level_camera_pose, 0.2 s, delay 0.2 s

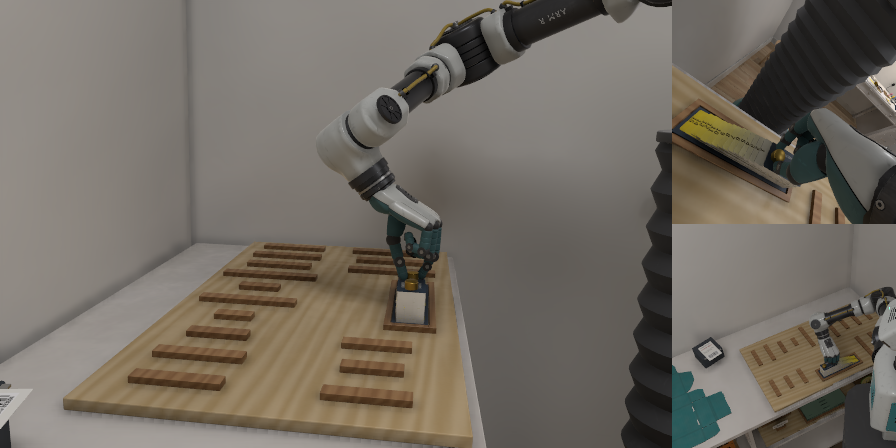R 125 255 920, 2 100 0, 99 -2 -14, 5, tips 11 32 125, 19 59 126, 6 44 71, -10 40 63, -21 40 57. Base. Camera 341, 0 20 98, 100 -2 0
R531564480502600500599498486005t500500500i500500500m500500500r500500500l500500500 B500500500

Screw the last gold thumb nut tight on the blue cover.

R531564480502600500599498486010t505495499i496507500m500500499
